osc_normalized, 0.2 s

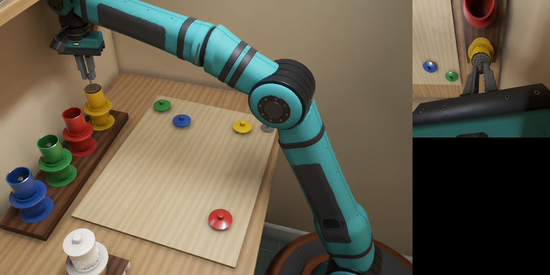R 875 132 199, 0 0 -100, 87 50 0, 11. Camera 125 653 768, 41 -60 -69, -83 -56 0

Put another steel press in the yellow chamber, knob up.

[0.004, 0.000, -0.155, 0.000, 0.000, 0.000, 0.84]
